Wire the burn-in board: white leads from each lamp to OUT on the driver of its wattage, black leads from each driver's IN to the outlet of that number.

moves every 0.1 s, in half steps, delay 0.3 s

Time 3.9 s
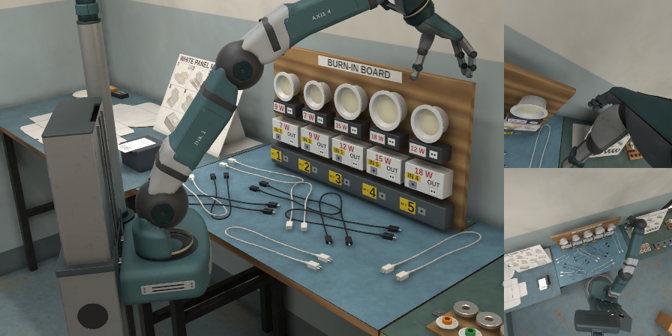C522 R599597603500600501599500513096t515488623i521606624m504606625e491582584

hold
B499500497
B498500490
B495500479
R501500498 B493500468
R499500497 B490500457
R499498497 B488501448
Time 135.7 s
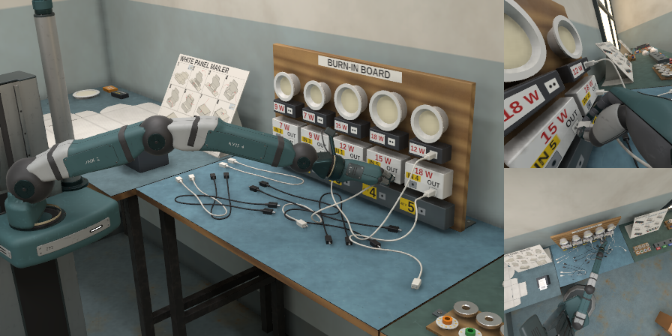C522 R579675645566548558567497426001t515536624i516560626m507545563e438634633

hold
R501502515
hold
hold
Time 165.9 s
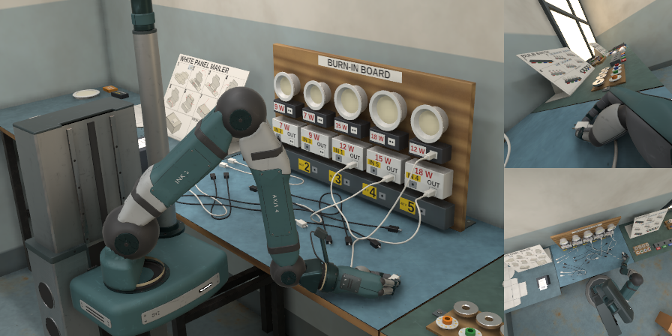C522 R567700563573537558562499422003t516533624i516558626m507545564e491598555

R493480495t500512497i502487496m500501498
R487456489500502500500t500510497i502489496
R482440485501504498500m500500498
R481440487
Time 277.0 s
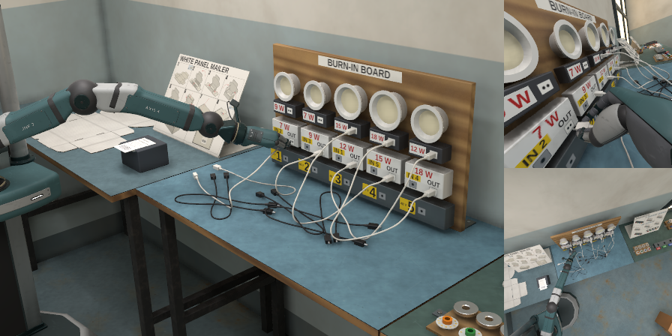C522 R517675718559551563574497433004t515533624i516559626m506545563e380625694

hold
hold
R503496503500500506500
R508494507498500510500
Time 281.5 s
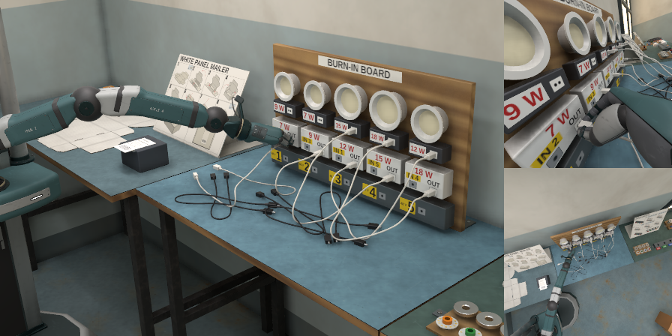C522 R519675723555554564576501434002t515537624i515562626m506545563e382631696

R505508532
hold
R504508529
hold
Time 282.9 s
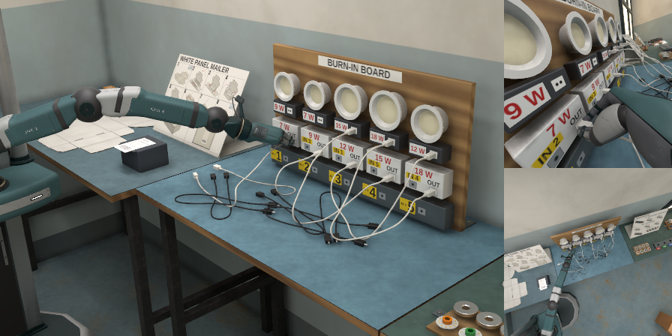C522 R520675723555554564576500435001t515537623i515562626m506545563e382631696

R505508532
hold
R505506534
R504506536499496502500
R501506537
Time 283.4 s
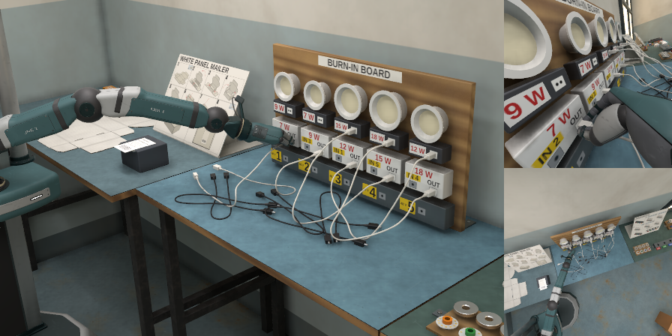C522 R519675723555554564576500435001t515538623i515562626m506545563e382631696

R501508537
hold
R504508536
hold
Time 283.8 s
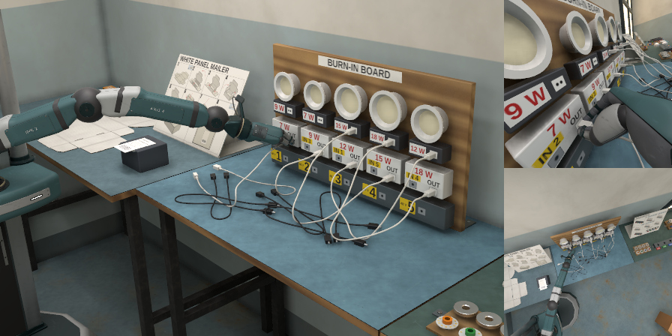C522 R519675723555554564576500435001t515538623i515563626m506545563e382631697

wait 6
R503508531t502514495i503482494
R503506527500498500500t499500500i500499500
R502504522t500498500i500502500
R503504516t500496500i500504500
R502502511t500491500i500506500m500500502
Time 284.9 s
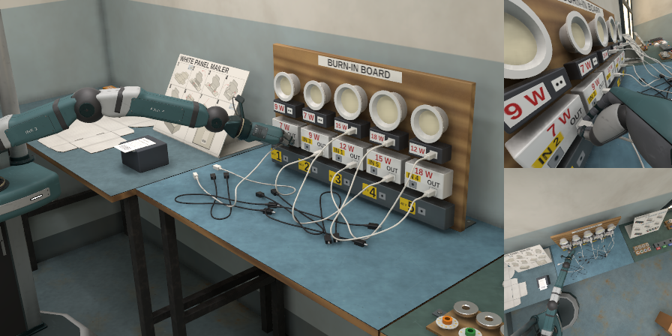C522 R519675723555554564576500435001t515538623i515563626m506545563e382632696

R502500507500500500500t500491501i500506500m500499506
R502498501m500499504
R502498494m500499507
R497494490500502500500
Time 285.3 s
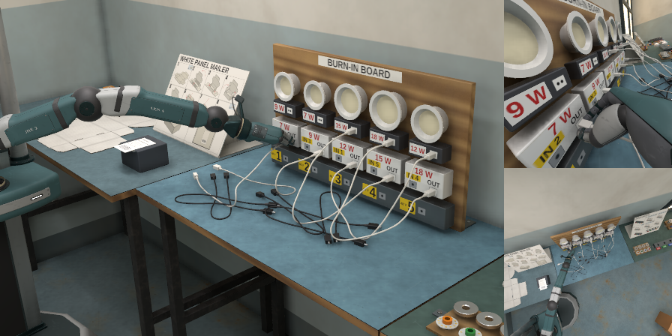C522 R519675724555554564576500435007t515533624i515566625m506545563e382631697

R492490488m500500505
R482480480500502500500i500498500
R474468471500504500500i500497500m500500502
R466454464500504500500i500497500
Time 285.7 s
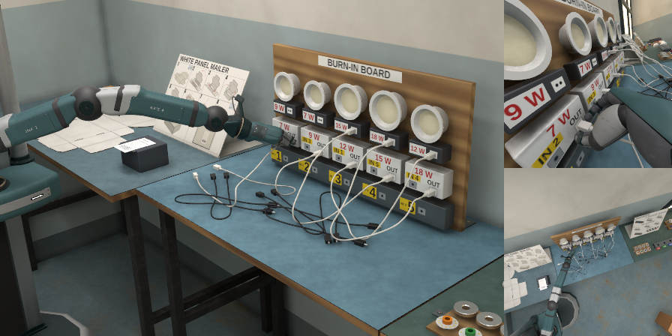C522 R519675723555554564576500435015t514527624i515570626m506544570e382630696

R463448463500504500500m500500501
R475464476
R490486492
hold
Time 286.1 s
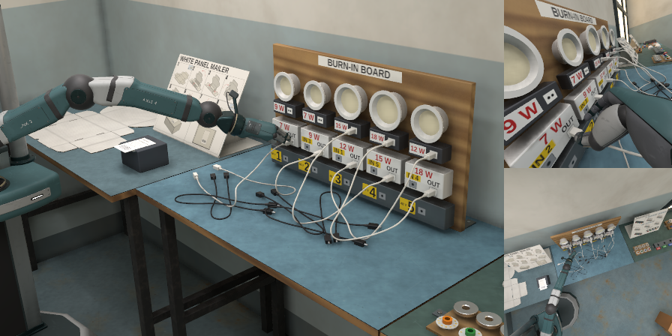C522 R514668717557554562574500432015t514526625i515569626m506543574e377620694

hold
hold
hold
B504500500
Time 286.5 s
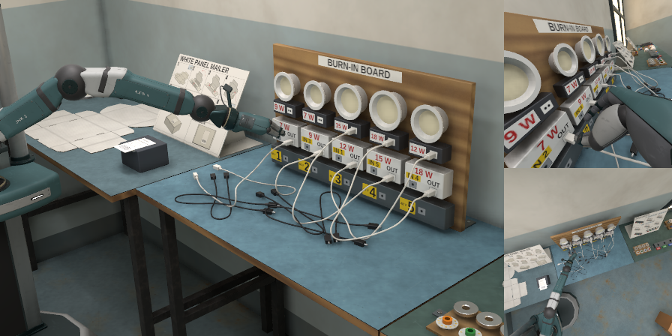C522 R511664714557554561573500432014t514526625i515568626m506543574e374614692

B516500500
B532500500
B546500500
B553500500
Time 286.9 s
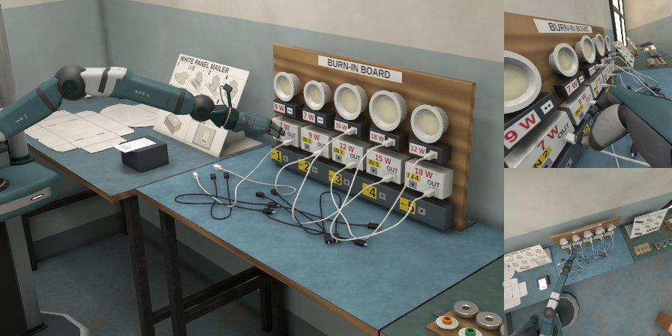C522 R511664714557554561573500432014t514526625i515568626m506543574e375614692

B552500501
B544500501
B530500500
B514500500
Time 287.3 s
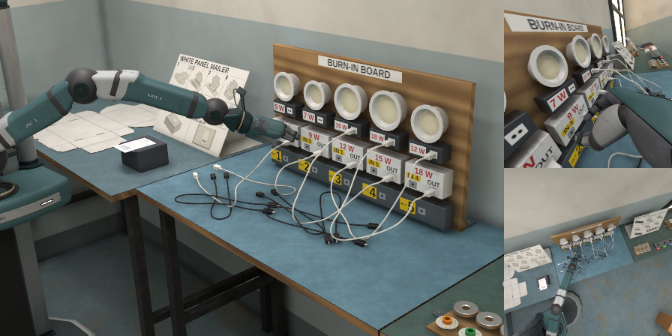C522 R521664703557554561573500431014t514526625i515568626m506543574e386614680

hold
hold
hold
hold
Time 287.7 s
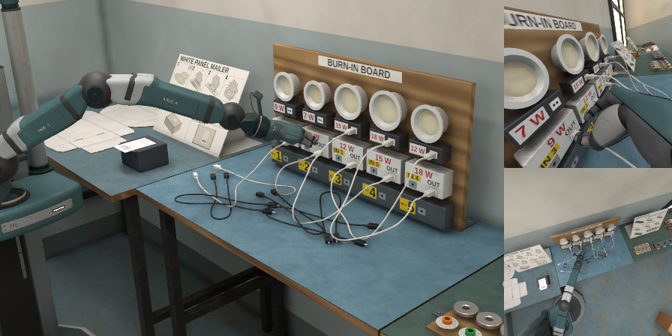C522 R533664692557554562573501432014t514526625i515568626m506543574e396614671

hold
R492500504497498501500
R455508517485490507500
R415516534470478512500
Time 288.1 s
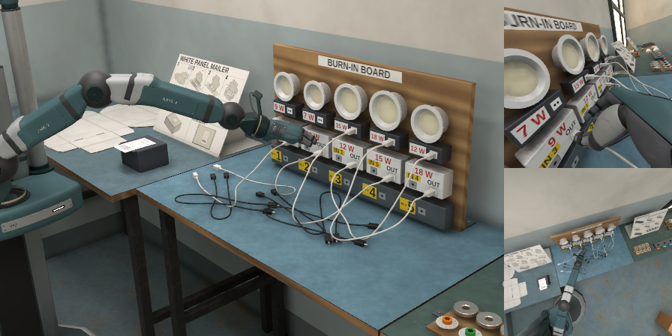C522 R532664692557554561573500432014t514526625i515568626m506543574e395614671

R392520545461472513500
R388524548460468515500
R388526550460466515500
R387524552460464515500
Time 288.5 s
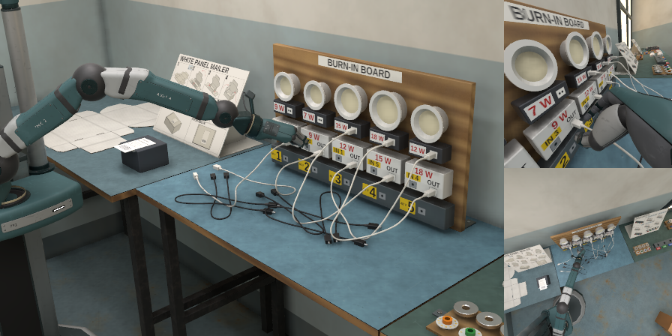C522 R524666696551563559578496437014t514526625i515568626m506543574e391607672

R387524552461462513500
R387524552463460514500
R386526554463458514500
R386526554463456514500
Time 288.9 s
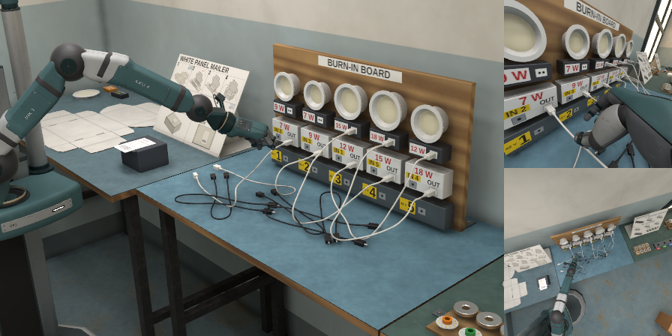C522 R503671703534579550589490456014t514526625i515568626m506543574e378595674

R386526554464454512500
R386526554465452513500
R384526555466450511500
R391526553469450510500
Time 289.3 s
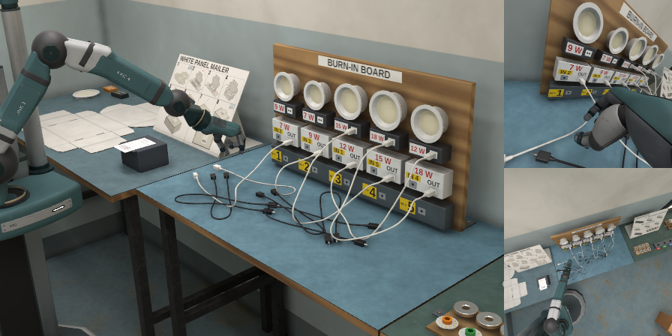C522 R476677713513594531599490489014t514526625i515568626m506543574e367587677

R429516536480466508500
R470506519
hold
hold
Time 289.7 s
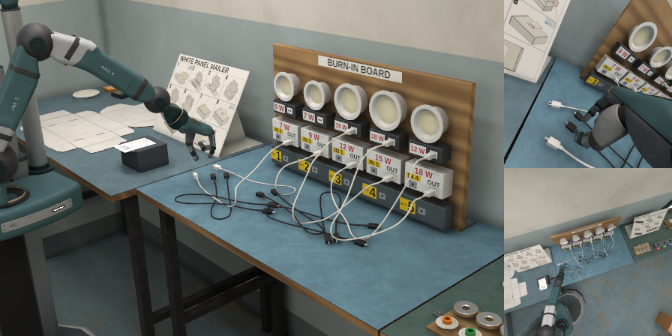C522 R453683722500599510597497525014t514526625i515568626m506543574e358582679

R499500502500500500500
hold
hold
hold
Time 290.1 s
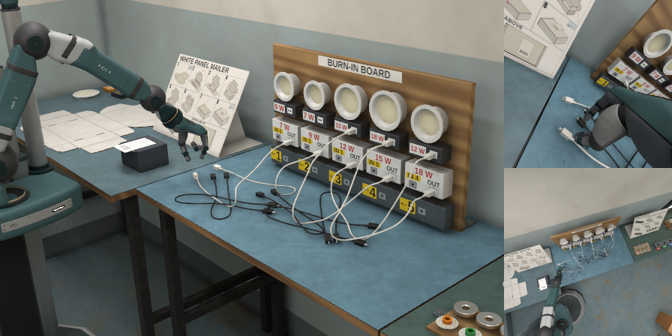C522 R449684724498600507595500531014t514526625i515568626m506543574e357582679

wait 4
R496526505494492498500
R494552511491484497500
R494560511491482497500
R495552507492488497500
R497544503496494499500
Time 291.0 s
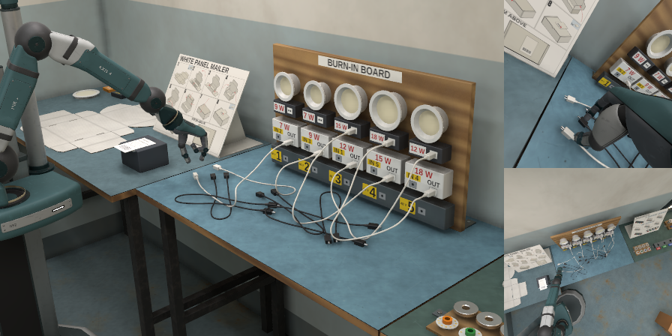C522 R449687724498600504594500534014t514526625i515568626m506543574e358582680

R499536502
R500520500
R500506500
Ri500499500
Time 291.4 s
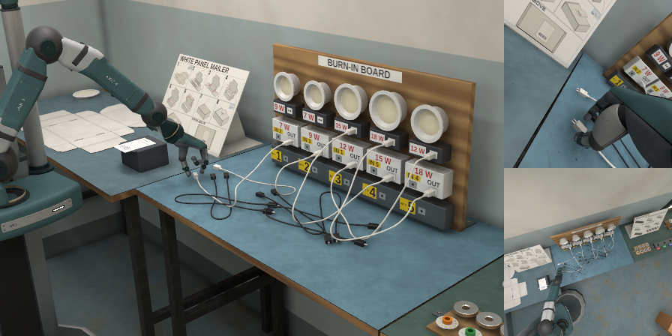C522 R448696725500600500591500541014t514526625i515568626m506543574e363586683

hold
hold
Rt501500500
Ri500499499
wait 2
Ri500501500
Rt500505500i500497501
hold
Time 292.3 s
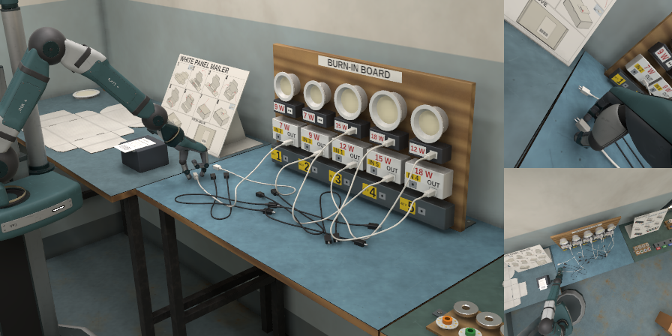C522 R449699726500600500591500541014t515526625i515567625m506543574e365587683

Rt500505500i500496500
R498500499t500505500i501493500
Rt500505500
Rt499505500i500494500
Rt499505500i500493500
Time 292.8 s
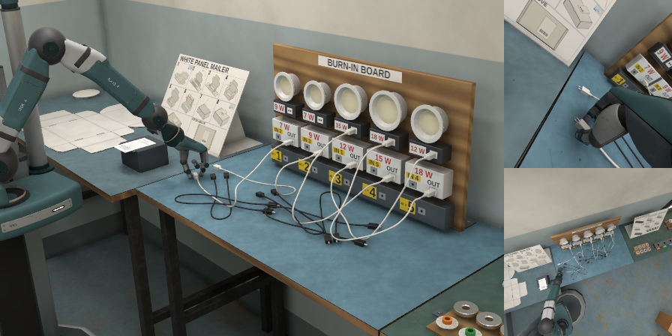C522 R449699726500600500591500541007t515531625i515564626m506543574e365587683

Rt500502499i500496499
Rt501506498i501492497m500500498
Rt501507497m500500497
R500500500502502501500t501510497i501491497m500500497
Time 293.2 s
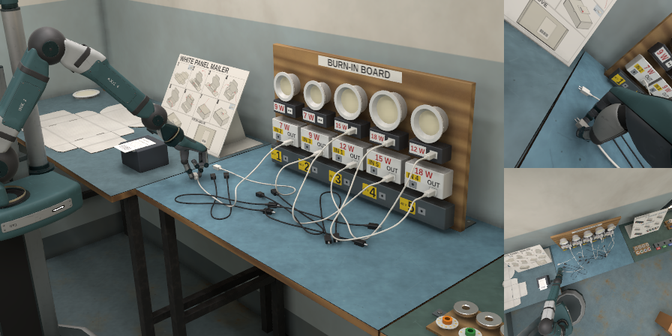C522 R448699726500600500591500541001t515535625i515559627m506543574e364587683

R501500498512518502500i501492498m500500497
R502500494524534505500t501509498m500500497
R500500494530542507500
R498502493532544505500t501508498m500500497
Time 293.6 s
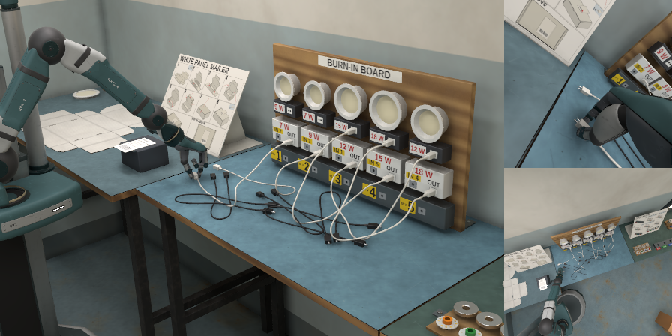C522 R448699726499600501592500540000t515535624i516558626m506544571e365587683

R498502493535544504500
R499504491535542502500t502508498m500500497
R498504493537540499500
R496504492537538497500
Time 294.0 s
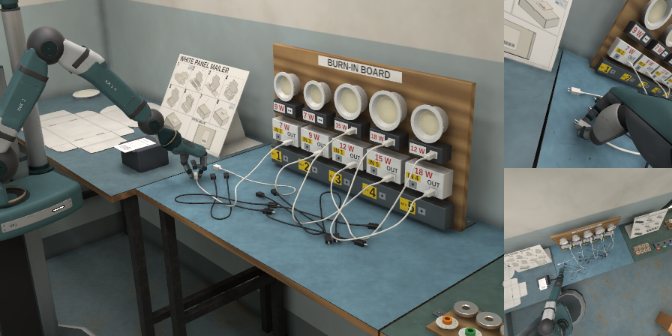C522 R448699725498598520599499515000t514536625i516558626m506544568e364586682

R496506492539536493500
R496508492542534490500
R498508493543530486500
R498510493544528484500t502508498m500501499
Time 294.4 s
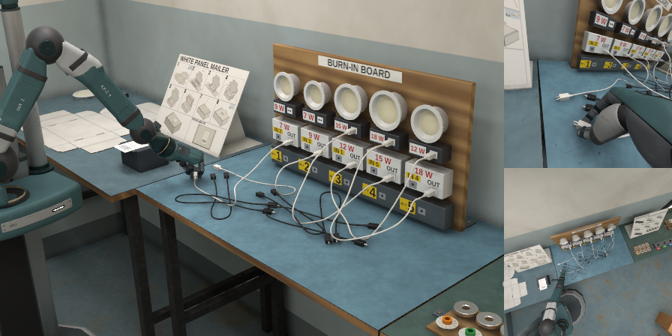C522 R448699725509588547598499482000t514536625i516558626m506544566e364586681

R501512492545524483500
R501512492546522479500
R503512492547518477500
R503510492543514475500
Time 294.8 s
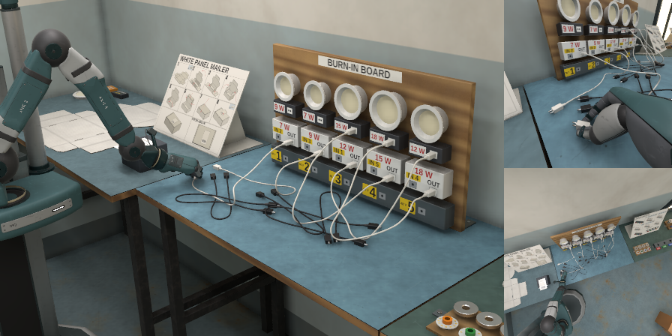C522 R449699724526571566593499464000t515536625i516558626m506544565e367588682

R501508496528508483500
R501504498
Rt500509497i502490497
hold
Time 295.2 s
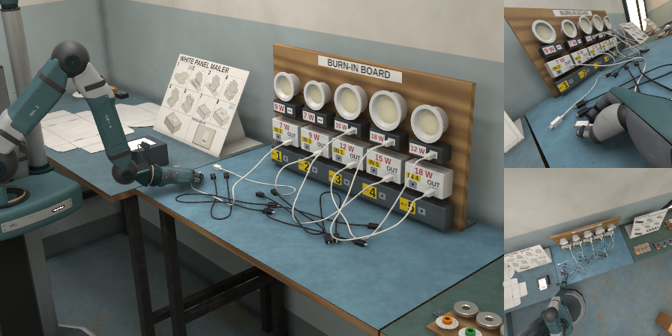C522 R450700723544542579587500451001t516536625i516558626m507545565e377597686

hold
Rt500510497i501489496
R498496499t501516495i502483494
R493476495t501520493i503479492m500500499
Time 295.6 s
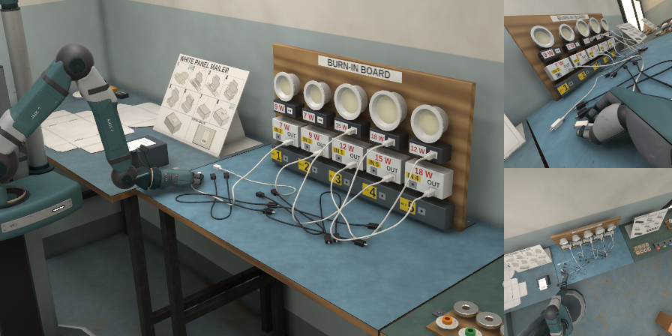C522 R450700723547536581587499450000t516536625i516558626m507545565e380599686

R485454488500502500500
R480440484i504479491m500500499
R481442487m500500499
R488462491
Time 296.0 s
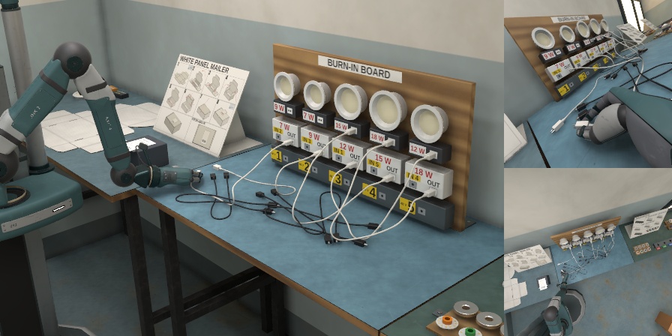C522 R449697723547537580587499450000t515536625i516557626m507545564e378597686

hold
hold
hold
hold
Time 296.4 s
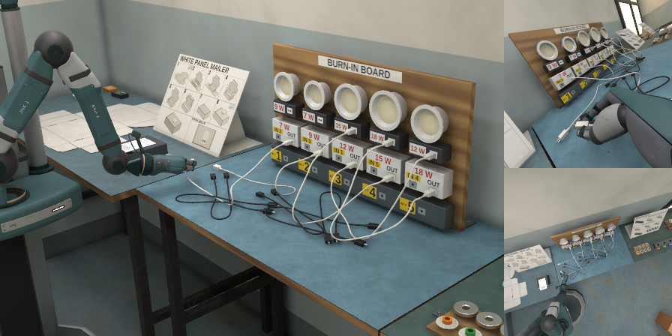C522 R446688720547537580586499449000t515536625i516557626m507545563e369589682

R500500500
hold
hold
hold
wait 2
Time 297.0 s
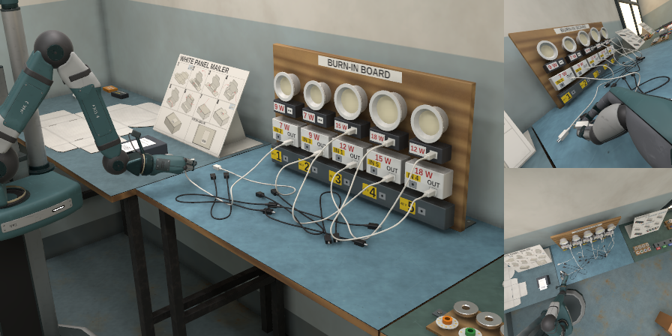C522 R446688720547537580586499449000t515536625i516557626m507545563e368589682

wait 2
R546476481485502477500
R593452462468504454500t503521492i503480492
R616442451458508442500
R616442451456510441500
R616442451453514442500
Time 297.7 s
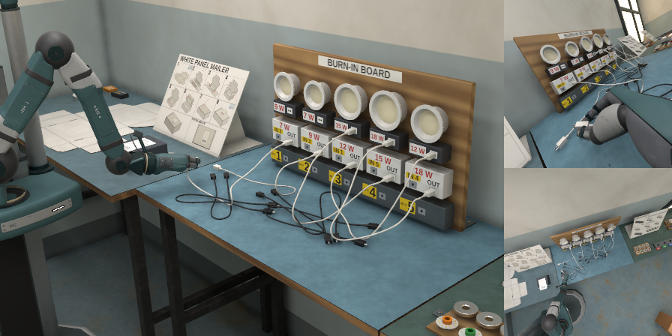C522 R449686719550537579586493449000t515536625i516557626m507545563e370589681

R617442449453518444500
R615442449452522446500
R615442449452524446500
R617444449452528446500
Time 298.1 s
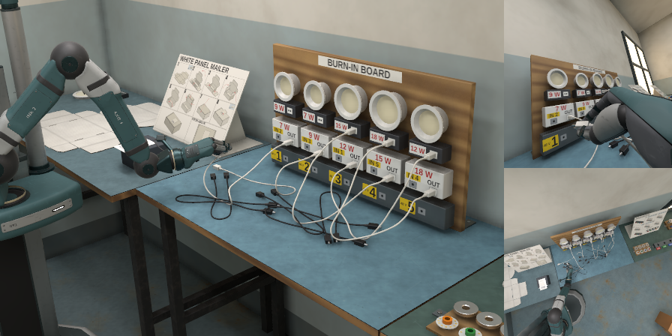C522 R477673709571534561566440456000t515536625i516557626m507545563e379596678

R616446451453530448500
R613450454456532452500
R608456463463530456500
R596468476475522469500
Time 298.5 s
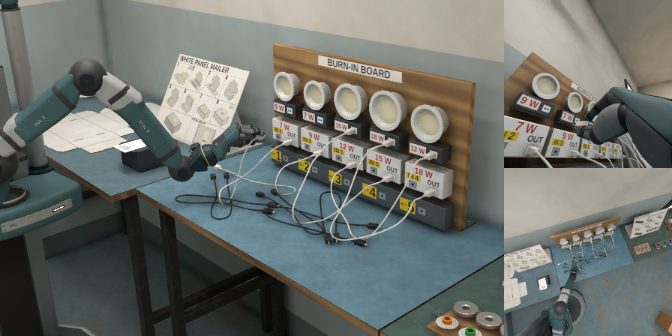C522 R502661699591520537531409474000t515536625i516557626m507545563e390607675

R583482490485514484500
R567490503492506493500
R558496511
R543500516501498498500
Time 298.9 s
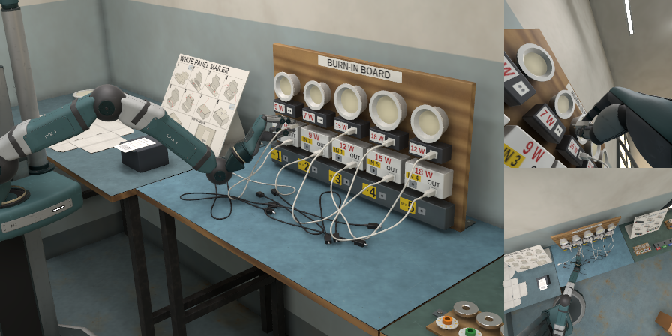C522 R523652692598502517503400492000t515536625i516557626m507545563e401624674

R528500517
R515500512
hold
hold
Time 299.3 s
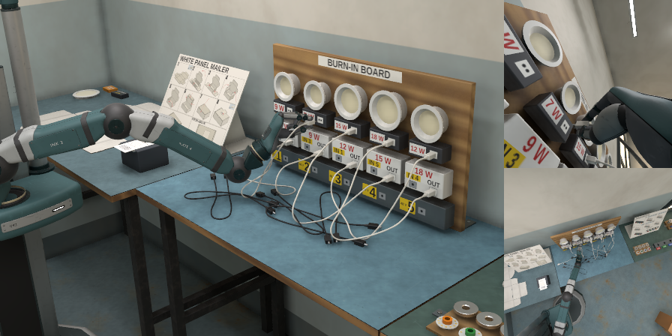C522 R534652695599499516500400494000t515536625i516557626m507545563e405637674

hold
hold
hold
hold
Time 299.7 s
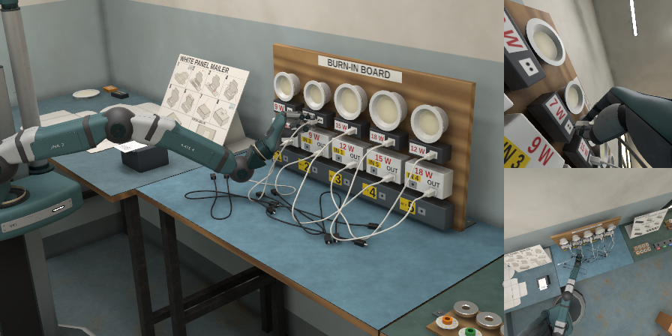C522 R535652696599499517500400494000t515536625i516557626m507545563e406640675

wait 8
R501502503495504496500
R504504506490506492500
R506504507
R505500504497502497500
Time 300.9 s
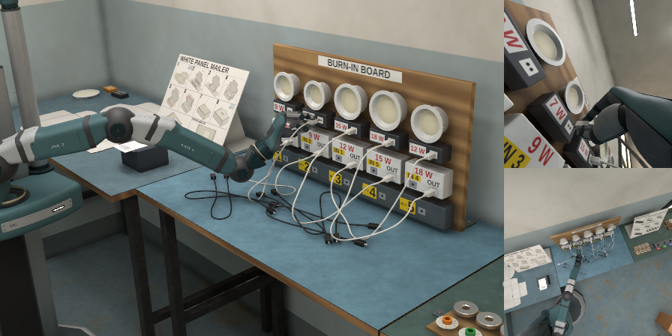C522 R535652696599499517500400494000t515536625i516557626m507545563e406640675

R504498501
R503500503
R503500503
R503498503
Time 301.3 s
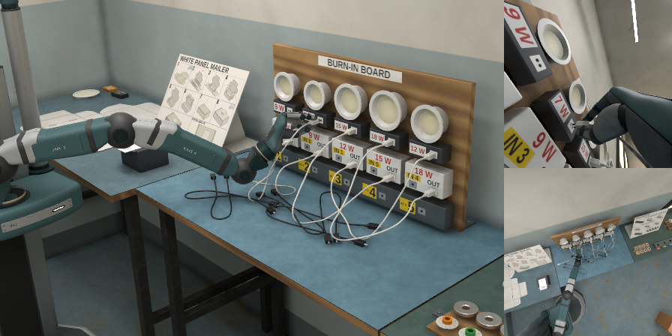C522 R536652696599496514496400499000t515536625i516557626m507545563e407645676

R503498503
R503500503
hold
hold
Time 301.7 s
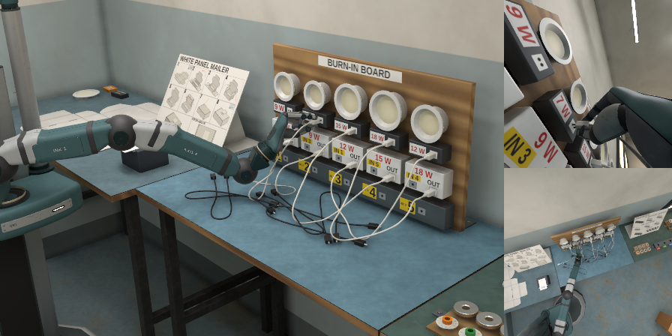C522 R537652697599496514496400499000t515536625i516557626m507545563e407646676

hold
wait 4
R502502505t503528488i505473487
R501504509500498500500t504532485i506469484
R502506511
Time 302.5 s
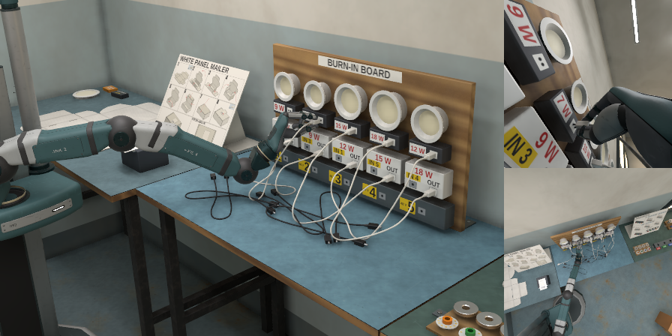C522 R537652697599496514496400499000t515536625i516557626m507545563e407647676

R503506510
R503506510i506468483
hold
hold
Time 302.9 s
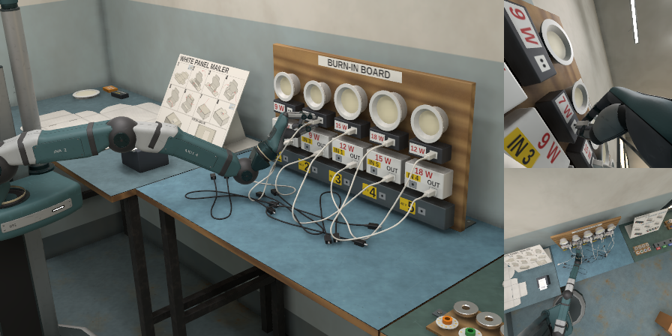C522 R537652698599496514496400499000t515537624i516557626m507545563e407647676

hold
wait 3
R508508512
R512512515499498502500
R511512517
